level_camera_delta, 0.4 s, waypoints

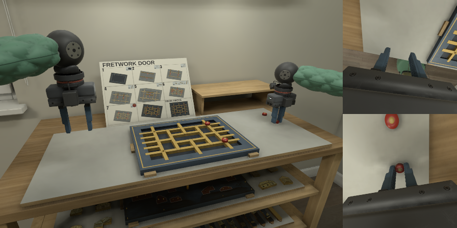R 464 388 851, 0 100 0, 96 0 28, 20. L -259 259 528, 0 100 0, 96 1 28, 45. Base. Camera 416, 0 39 92, 100 1 0

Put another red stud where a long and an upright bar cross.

R487466497500500500480 L501500500 B500500500
